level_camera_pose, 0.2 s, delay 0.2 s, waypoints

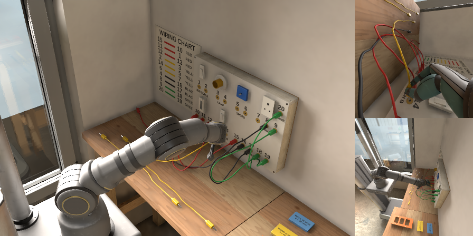R 143 863 1120, 52 71 47, -67 0 74, 1, tips 15 30 104, 14 49 106, 6 38 53. Base. Camera 993, 0 57 82, 100 0 0
R536716530552571547433500574001t500500500i500500500m500500500 B500500500

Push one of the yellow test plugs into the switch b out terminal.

R536716531552571547433500574001t499509497i501489496
